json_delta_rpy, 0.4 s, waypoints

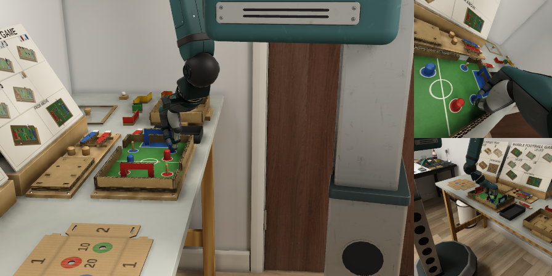R 354 -241 45, 4 -3 -100, 75 -66 5, 3, tips 16 33 124, 17 58 125, 7 45 63. Base. Camera -64 850 463, 27 -90 -33, -96 -28 -2

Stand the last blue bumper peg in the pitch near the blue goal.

{"arm": {"grip": 0.05, "thumb": {"thumb_x": 0.0, "thumb_y": -2.2, "thumb_z": 0.0}, "index": {"index_x": -0.2, "index_y": 2.2, "index_z": 0.1}, "middle": {"middle_x": 0.0, "middle_y": -0.5, "middle_z": 0.2}}, "base": {"forward": 0.1, "left": 0.0, "turn_left": 0.0}}
